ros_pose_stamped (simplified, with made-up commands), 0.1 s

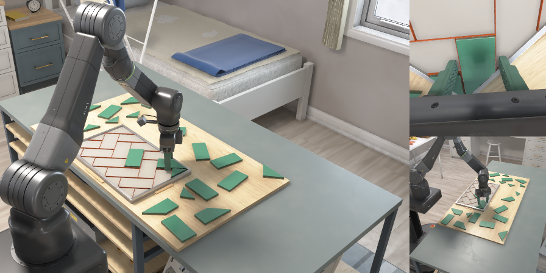R 560 103 42, 0 0 -100, 71 70 0, 59. Base. Camera -306 -950 970, 60 61 -52, 73 -68 3
pose: {position: {x: 0.5595, y: 0.1027, z: 0.0421}, orientation: {x: -0.386, y: -0.923, z: 0.001, w: 0.002}}
gripper: {position: 0.0592}
base: {forward: 0.0000, left: 0.0000, turn_left: 0.000}

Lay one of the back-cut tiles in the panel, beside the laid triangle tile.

pose: {position: {x: 0.5596, y: 0.1025, z: 0.0421}, orientation: {x: -0.386, y: -0.922, z: 0.001, w: 0.001}}
gripper: {position: 0.0643}
